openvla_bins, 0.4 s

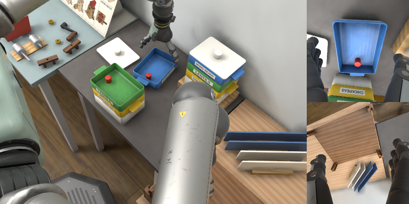R 100 167 760, -2 55 84, -47 -75 47, 126, tips 0 -75 145, 23 74 147, 0 74 147, -23 74 147. L 28 -212 1237, -3 55 84, 80 51 -31, 126, tips 0 82 141, 23 -80 143, 0 -80 143, -23 -81 143. Base. Camera 1028, 2 -55 -84

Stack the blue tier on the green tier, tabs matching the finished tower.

128 128 128 128 128 128 255 128 128 128 128 128 128 128 128 128 128 128 128 129 127 132 128 125 123 255 128 128 128 128 128 128 128 128 128 128 128 128 128 128 128
